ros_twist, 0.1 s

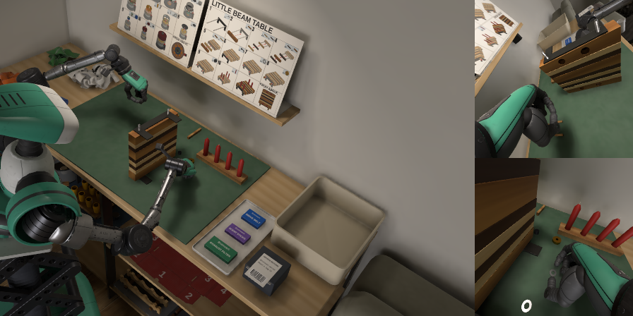R 624 91 837, -14 32 -94, 92 39 0, 13, tips 17 27 107, 18 67 108, 6 44 74, -10 41 66, -21 39 60. L 538 351 1031, 0 0 -100, -74 67 0, 0, tips 17 -40 106, 19 -51 107, 7 -44 67, -10 -41 60, -22 -40 55. Base. Camera 45 -1182 2232, 41 62 -67, 89 -44 14

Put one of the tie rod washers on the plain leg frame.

right_twist: {linear: {x: 0.005, y: 0.000, z: -0.039}, angular: {x: 0.01, y: 0.01, z: 0.04}}
right_gripper: {position: 0.013}
right_thumb: {thumb_x: 0.000, thumb_y: 0.000, thumb_z: 0.000}
right_index: {index_x: 0.000, index_y: 0.000, index_z: 0.000}
right_middle: {middle_x: 0.000, middle_y: 0.000, middle_z: 0.000}
right_ring: {ring_x: 0.000, ring_y: 0.000, ring_z: 0.000}
right_little: {little_x: 0.000, little_y: 0.000, little_z: 0.000}
left_twist: {linear: {x: 0.000, y: 0.000, z: 0.000}, angular: {x: 0.00, y: 0.00, z: 0.00}}
left_gripper: {position: 0.000}
left_thumb: {thumb_x: 0.000, thumb_y: 0.000, thumb_z: 0.000}
left_index: {index_x: 0.000, index_y: 0.000, index_z: 0.000}
left_middle: {middle_x: 0.000, middle_y: 0.000, middle_z: 0.000}
left_ring: {ring_x: 0.000, ring_y: 0.000, ring_z: 0.000}
left_little: {little_x: 0.000, little_y: 0.000, little_z: 0.000}
cmd_vel: {linear: {x: 0.000, y: 0.000}, angular: {z: 0.00}}
